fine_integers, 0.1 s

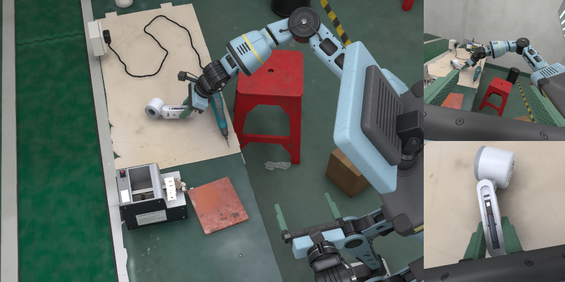R 653 -525 28, 56 -10 -82, -17 -98 1, 24. L 468 80 326, -2 -100 -7, -100 1 4, 110. Camera 794 661 1416, -12 -60 -79, -97 23 -3
65324,-52483,2774,29340,-2553,9172,2367,46806,8026,32629,12673,-12382,11357,11000

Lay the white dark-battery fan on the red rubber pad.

65327,-51544,6374,29721,-1022,9296,0,46756,8038,32666,12670,-12386,11363,11000
